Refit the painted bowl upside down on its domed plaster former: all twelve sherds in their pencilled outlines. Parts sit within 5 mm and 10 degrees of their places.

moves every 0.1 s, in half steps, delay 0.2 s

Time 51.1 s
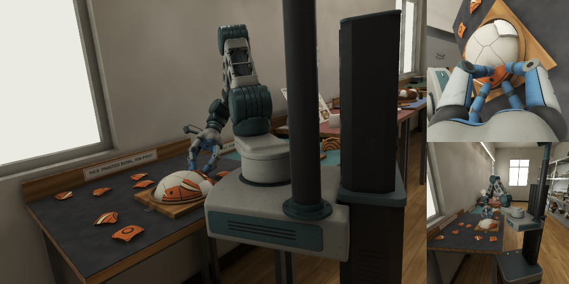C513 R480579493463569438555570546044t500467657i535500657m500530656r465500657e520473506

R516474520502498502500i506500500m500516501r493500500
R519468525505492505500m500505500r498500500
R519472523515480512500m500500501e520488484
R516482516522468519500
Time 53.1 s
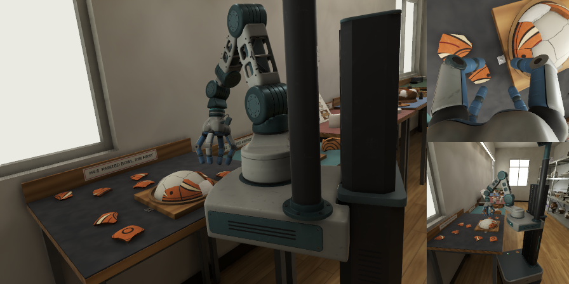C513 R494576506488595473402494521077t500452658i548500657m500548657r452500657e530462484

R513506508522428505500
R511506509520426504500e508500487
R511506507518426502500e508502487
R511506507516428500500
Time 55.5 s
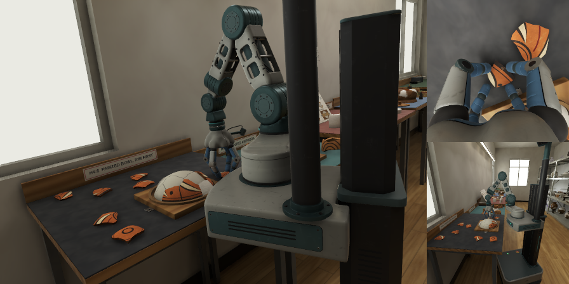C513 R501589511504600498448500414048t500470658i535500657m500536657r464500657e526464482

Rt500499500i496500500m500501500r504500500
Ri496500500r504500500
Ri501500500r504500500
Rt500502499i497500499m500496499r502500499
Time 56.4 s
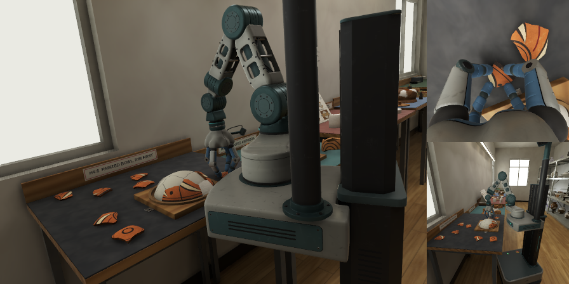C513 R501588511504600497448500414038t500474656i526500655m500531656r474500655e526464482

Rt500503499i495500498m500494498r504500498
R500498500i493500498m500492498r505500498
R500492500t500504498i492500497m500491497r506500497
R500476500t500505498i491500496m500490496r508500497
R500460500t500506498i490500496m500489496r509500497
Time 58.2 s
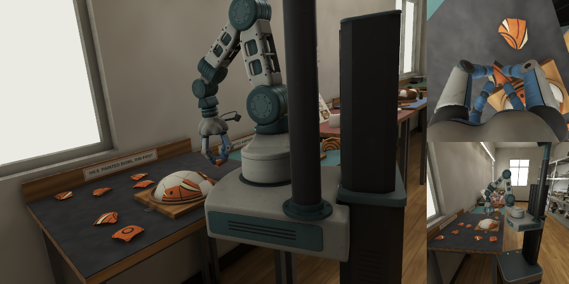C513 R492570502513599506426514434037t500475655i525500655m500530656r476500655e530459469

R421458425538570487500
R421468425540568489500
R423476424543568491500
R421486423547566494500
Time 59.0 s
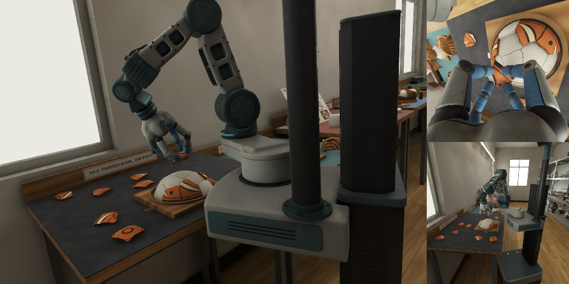C513 R460559471546582535414531541037t500475655i525500655m500530656r476500655e485465453

R434538435556546505500
R448546447548538506500
R472552470531526506500
R493552491518512504500e472554484
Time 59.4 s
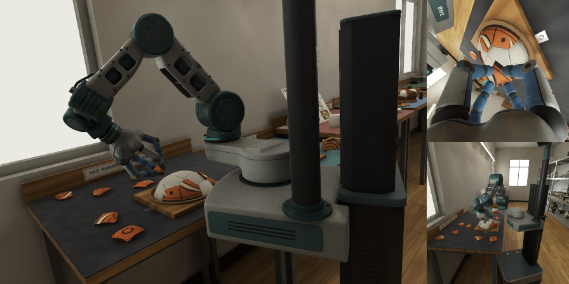C513 R447565458557568545433507574037t500475655i525500655m500530656r476500655e456479432

R507540505508504503500
R509528507
R503514504
hold
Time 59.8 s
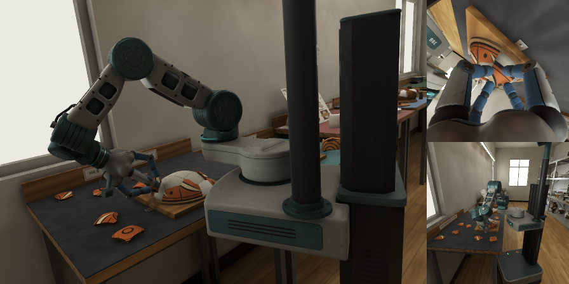C513 R446574456560563548441495581037t500475655i525500655m500530656r476500655e453488430

hold
hold
hold
R501504504494498499500
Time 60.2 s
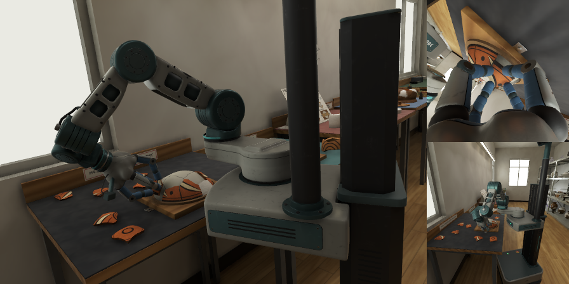C513 R446576456560564548441495580037t500475655i525500655m500530656r476500655e453488430

R503508506490498501500
R507512509490498503500
R507516509490498503500
R505514505496498501500
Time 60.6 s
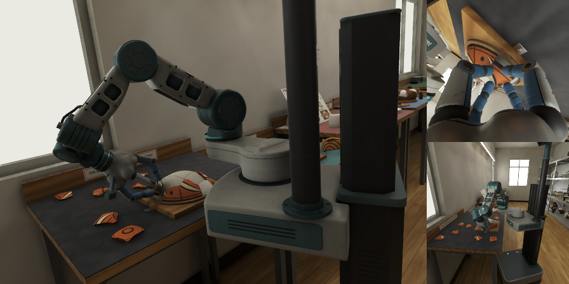C513 R447577457559566546440499580037t500475655i525500655m500530656r476500655e456488434

R504510501502498500500
R502506498504500497500
R501502496505500495500
hold
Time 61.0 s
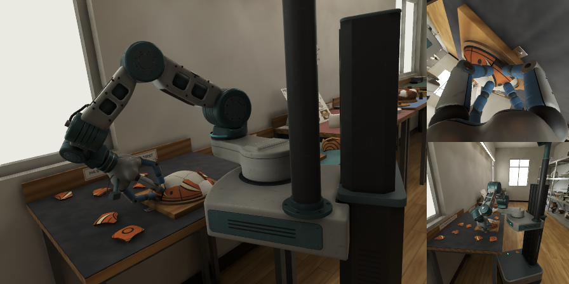C513 R448580458558567546439500579037t500475655i525500655m500530656r476500655e456489434

hold
R502498500500500498500
hold
hold
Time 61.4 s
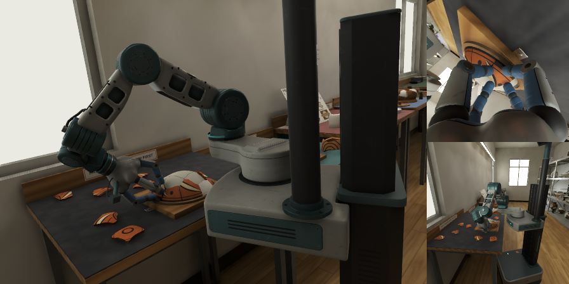C513 R448580458560565547439500579037t500475655i525500655m500530656r476500655e455490433

R500500502t500510496
Rt500501499i493500497m500491496r505500497
R498498500t500485501i513500501m500509500r486500501
R496496498t500475502i526500502m500522501r472500502
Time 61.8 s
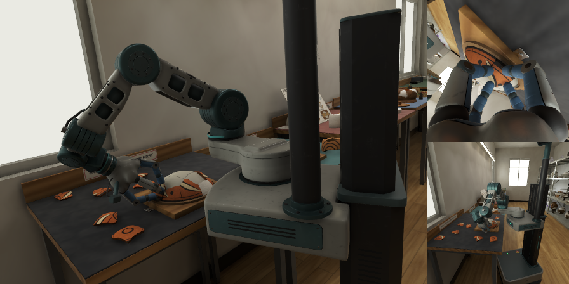C513 R448580458560565547439500579037t500475655i525500655m500530656r476500655e454490433

R493490495t500473502i529500502m500525502r470500503
R487482490i528500502m500518501r480500501
R479474491498496502500t500493500i527500501m500508500
R473466503494494503500i511500501m500502500r498500500
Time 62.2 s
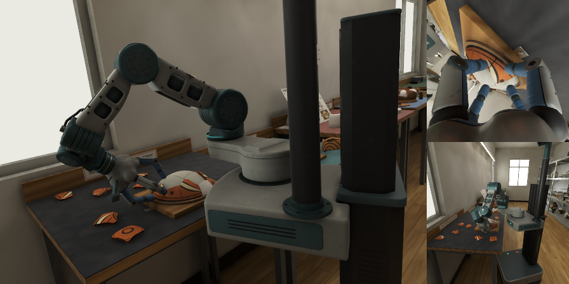C513 R447578457560565546439500579080t500450657i539500656m500549657r451500657e453488432

R471468537481488506500i500500501
R471480573469480508500
R475492606462474513500i496500500
R477500620458468517500
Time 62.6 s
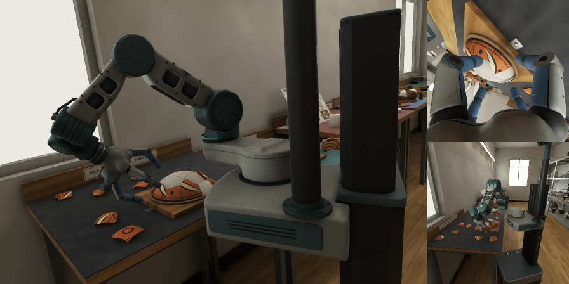C513 R440571464553573542432508572088t500446657i556500658m500553657r447500657e456481438

R476506624457464519500
R474510626459462521500i499500500
R472516625463462524500
R474520624465462524500e550508595
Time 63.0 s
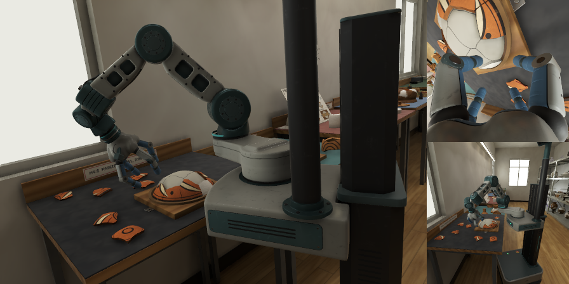C513 R434573490534590527414518548088t500446657i554500657m500553657r447500657e468475461

R477522620469462524500
R478524612473464525500
R483520585479472522500
R489514553486480514500
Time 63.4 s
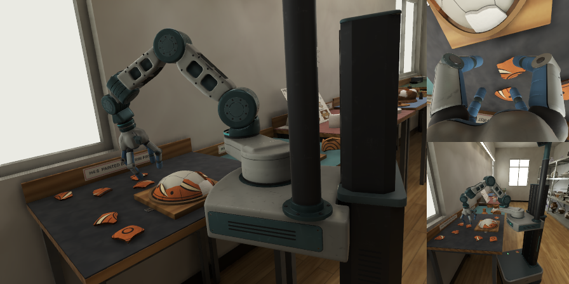C513 R429577512516598513403512522088t500446657i553500657m500553657r447500657e476478481

R493506525
R497502508499498504500
R500502500500500502500
hold
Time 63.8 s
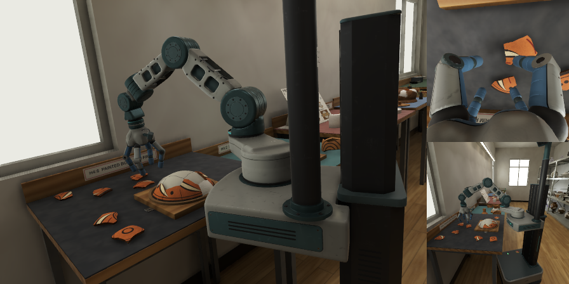C513 R426580522506600506401506509088t500446657i553500657m500553657r447500657e477480487

B501500500
B510500500
B524500500
B534500500
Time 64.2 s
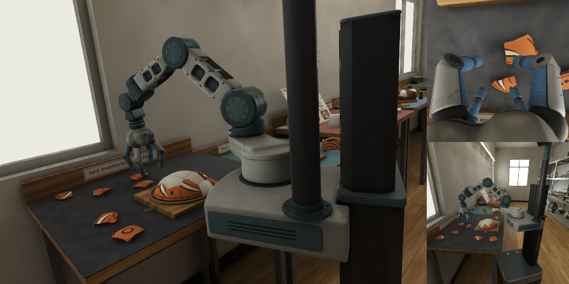C513 R425580523505600506401505509088t500446657i553500657m500553657r447500657e476480488

B534500501
B523500501
hold
hold
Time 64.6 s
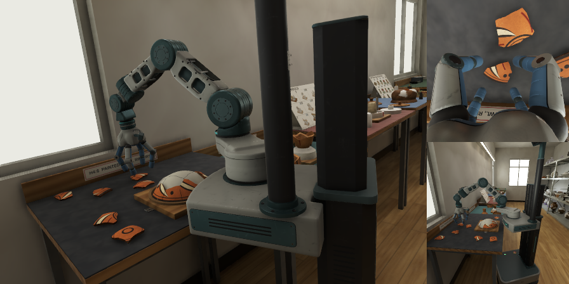C513 R412580529506600505401505509088t500446657i553500657m500553657r447500657e464480494

hold
hold
hold
hold
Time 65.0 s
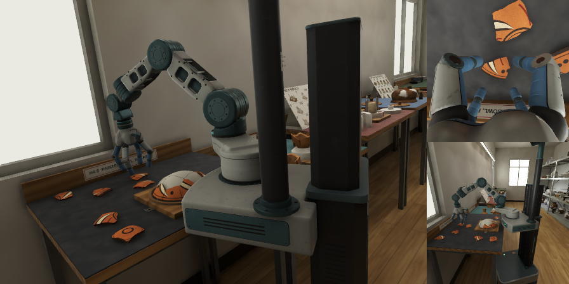C513 R413580529506600506401505509088t500446657i553500657m500553657r447500657e464480494

R500512500t500505500i495500500m500495500r505500500
R500526498
R502532498t500505500i495500500m500495500r505500500
R502532498t500505500i495500500m500495500r505500500
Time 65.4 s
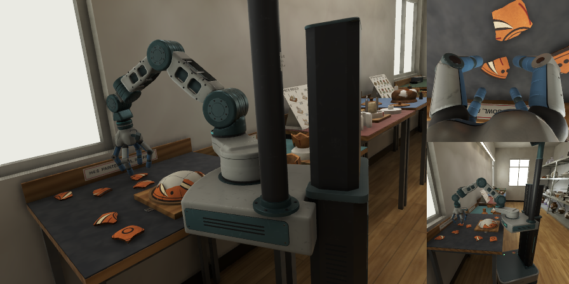C513 R413582529506600506401505509084t500449657i552500658m500552657r448500657e463481494

R500526500t500505500i495500500m500495500r505500500
R500516500t500505500i495500500m500495500r505500500
R500506500t500505500i495500500m500495500r505500500
Rt500505500i495500500m500495500r505500500
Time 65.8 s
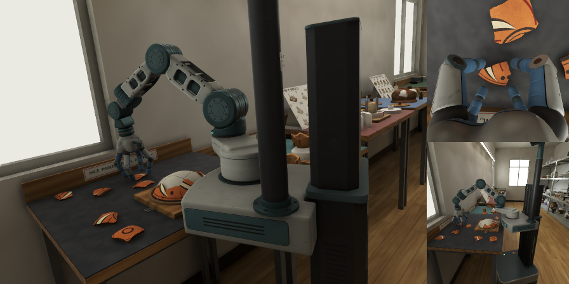C513 R413588529506600506401505509071t500455657i545500658m500545657r455500657e462484495

Rt500505500i495500500m500495500r505500500
Rt500505500i495500500m500495500r505500500
Rt500505500i495500500m500495500r505500500
Rt500505500i495500500m500495500r505500500
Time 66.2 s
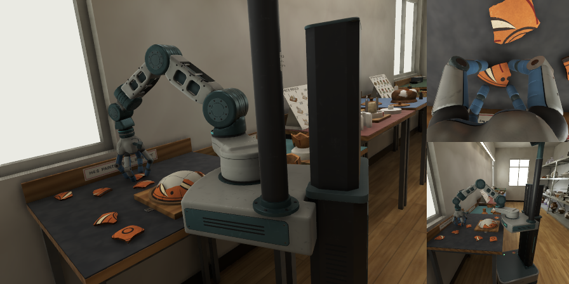C513 R413588529506600506401505509061t500461657i540500658m500540657r460500657e462484495

Rt500505500i499500500m500495500r499500500
Rt500501500i498500500m500499500r502500500
Rt500504498i491500497m500493498r509500497
Rr510500497
R500502500t500505498i490500497m500492497r510500497
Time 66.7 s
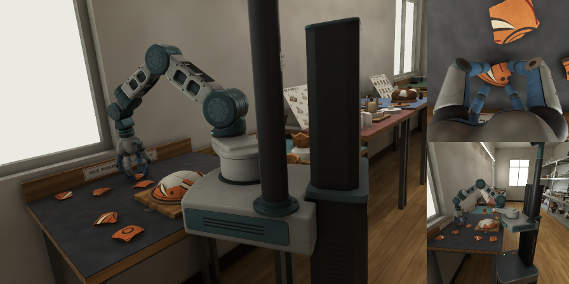C513 R413588528506600506401505509050t500466657i536500657m500535657r465500657e462484495

Rt500504499m500494498
Rt500504499i492500498m500494498r508500498
Rt500505499i491500498m500492498r509500498
R500500500i490500497m500491497r510500497
R500494500t500506498i489500496m500490496r512500496
R500476500t500507498i488500496m500489496r513500496
R500460500t500508497i487500495m500488496r515500495
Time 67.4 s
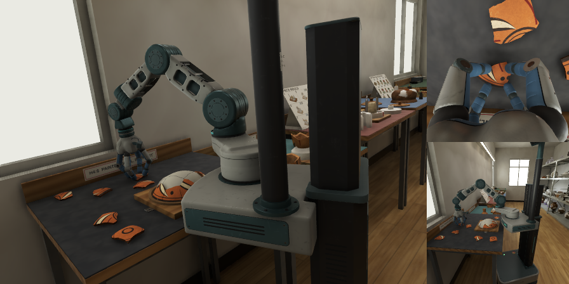C513 R413588528506600506401505509044t500468656i532500656m500532656r466500657e462483495

R500456500t500509497i486500495m500487495r516500494
R500464500t500510496i486500494m500487495r518500493
R500480500t500511496i485500494m500486494r520500492
R500492500
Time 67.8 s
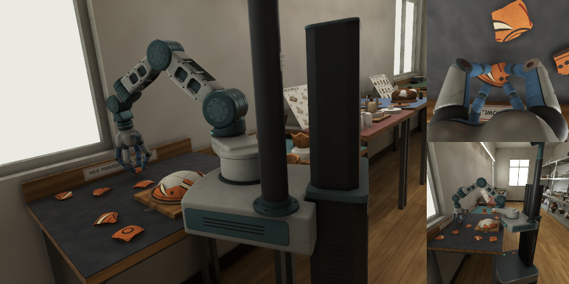C513 R413579528505600506401505509042t500468656i530500656m500529656r465500657e464480494

Rt500512495i483500493m500484493r522500491
hold
R502500498
R515496492492502499500t500513495m500484493r524500490
R533490482484504498500
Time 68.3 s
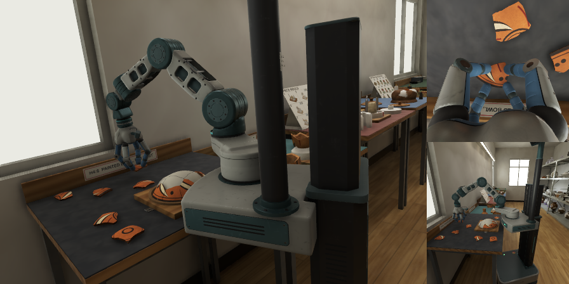C513 R413578528506600506401505509041t500468656i529500656m500528655r464500658e465479493

R560482469470506496500
R582476454458506495500
R598474446452508494500
R604472443448508493500
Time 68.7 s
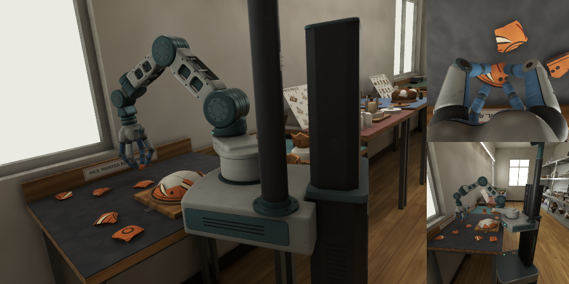C513 R422576523508599490401509511041t500468656i529500656m500528655r464500658e473476497

R604472441446508493500
R604474443447508491500
R596482444451508492500
R581494448457506492500
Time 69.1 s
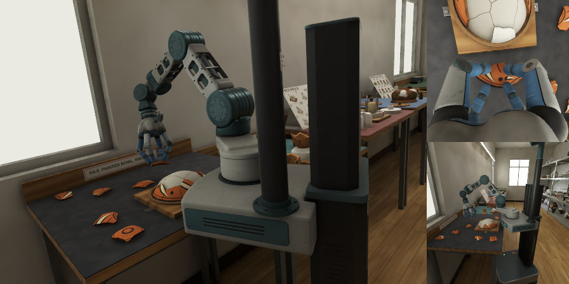C513 R444570509511589455402518512041t500468656i529500656m500528655r464500658e484474505

R556514457470504494500
R533532466482502496500
R515534476
R506526487
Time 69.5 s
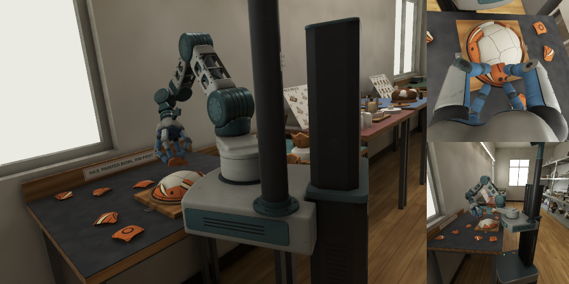C513 R460571498512573433404526510041t500468656i529500656m500528655r464500658e488476511

R501512494
hold
R500500500
hold
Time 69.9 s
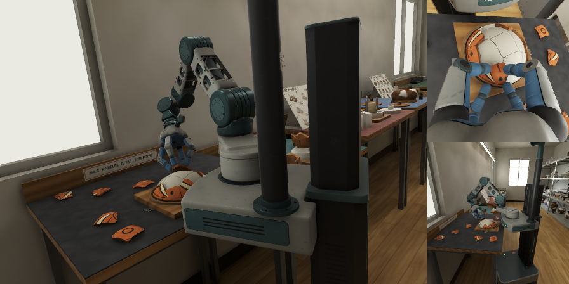C513 R461574496513572432404526510041t500468656i529500656m500528655r464500658e488478511

R500500500
R498504498502498498500e502504498
R497508494504496499500
R499512492502496498500
R499514492502496496500
